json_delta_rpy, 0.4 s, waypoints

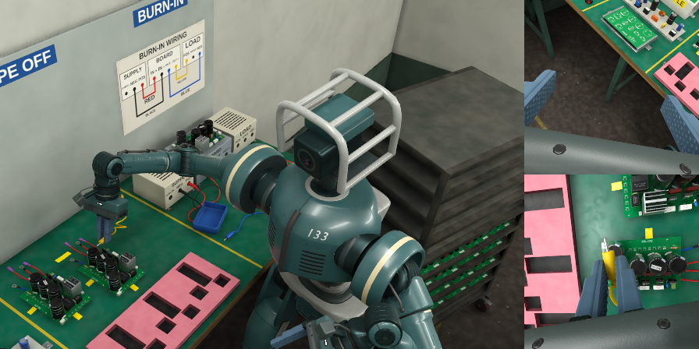R 362 -461 1005, 27 16 -95, 35 -94 -6, 10. L 386 215 1185, 63 -50 -59, -62 -78 -1, 110. Base. Camera 866 571 2116, -57 -53 -62, -72 70 6

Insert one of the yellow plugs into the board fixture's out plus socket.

{"right": {"position": {"x": -36.8, "y": 101.5, "z": 77.7}, "rotation": {"roll": 18.6, "pitch": 0.1, "yaw": -8.5}, "grip": 0.00}, "left": {"position": {"x": -0.2, "y": 0.0, "z": 0.2}}}
